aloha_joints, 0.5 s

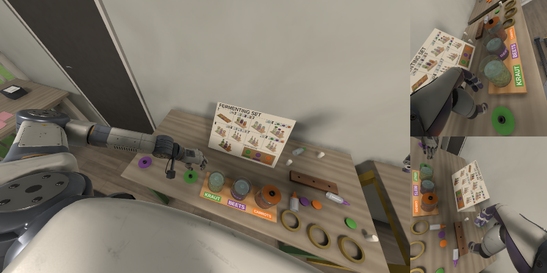R joints 62 94 -54 100 119 -71 -46, 440 -460 427, 0 0 -100, 64 77 0, 44, tips 15 17 124, 24 76 125, 6 77 125, -10 40 66, -21 39 60. L joints 58 66 -100 125 44 -29 15, 371 162 155, 2 -3 -100, -51 86 -4, 34, tips 15 -23 125, 23 -71 126, 6 -71 125, -10 -40 66, -21 -39 59. Torso joints 913. Base. Head 20 52. Camera 120 26 767, 57 21 -79, 35 -94 0
[1.016, 1.157, -1.742, 2.185, 0.777, -0.502, 0.264, 0.35, 0.015, -0.023, 0.125, 0.023, -0.071, 0.126, 0.006, -0.071, 0.125, -0.010, -0.040, 0.066, -0.021, -0.039, 0.059, 1.090, 1.645, -0.949, 1.742, 2.083, -1.240, -0.808, 0.46, 0.015, 0.017, 0.124, 0.024, 0.076, 0.125, 0.006, 0.077, 0.125, -0.010, 0.040, 0.066, -0.021, 0.039, 0.060, 0.913, 0.000, 0.000, 0.000, 0.353, 0.913]

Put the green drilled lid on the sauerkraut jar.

[0.841, 1.128, -1.757, 1.942, 0.688, -0.285, 0.224, 0.36, 0.015, -0.023, 0.125, 0.023, -0.071, 0.126, 0.006, -0.071, 0.125, -0.010, -0.040, 0.066, -0.021, -0.039, 0.059, 1.090, 1.646, -0.949, 1.743, 2.083, -1.240, -0.808, 0.46, 0.015, 0.017, 0.124, 0.024, 0.077, 0.125, 0.006, 0.077, 0.125, -0.010, 0.040, 0.067, -0.021, 0.039, 0.060, 0.913, 0.000, 0.000, 0.000, 0.353, 0.913]
